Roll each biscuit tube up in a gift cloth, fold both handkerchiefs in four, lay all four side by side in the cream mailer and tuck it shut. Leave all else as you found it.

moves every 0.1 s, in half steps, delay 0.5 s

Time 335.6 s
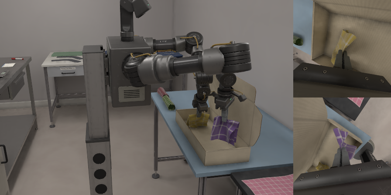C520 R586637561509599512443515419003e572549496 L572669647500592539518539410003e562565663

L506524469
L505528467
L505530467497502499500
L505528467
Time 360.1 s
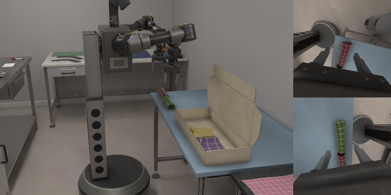C520 R538647744490599498405490469074e555554690 L520647821491599491599510513075e501557879

hold
R500500500
hold
hold
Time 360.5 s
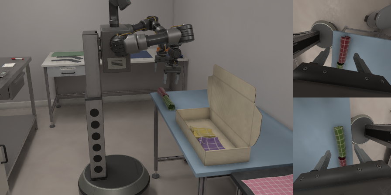C520 R537647739490599499404490474074e552554685 L524647816491599491599510508075e507557875

R502506504499500503500 L503506492502500504500
R502516510499502507500 L508516483501498508497
R506530519495502513500 L517530469502498514500
R512542528494504520496 L527540458504496520500
R515552535491504524500 L532546449506496524500
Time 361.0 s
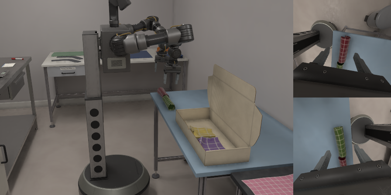C520 R537646739490599499404490474074e552554684 L524647817491599491599510509075e508557875

R516558537491504526500 L533550446504496524496
R513558536491504526500 L532550443504494524500e552534403
R511554535492504523496 L529550446504494524500e546526395
R506550528495504518500 L525548452505496522500e539528400
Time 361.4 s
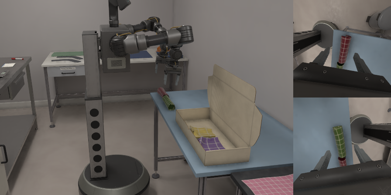C520 R538649741485599497404485475074e552557687 L525650813486599492598515510072e512559870

R499546518497502512500 L517546460503498516500e526534419
R492542508497502508500 L505544472502498510500e514534446
R487536501 L494540485502498504497
R484534498 L484540494501500502500
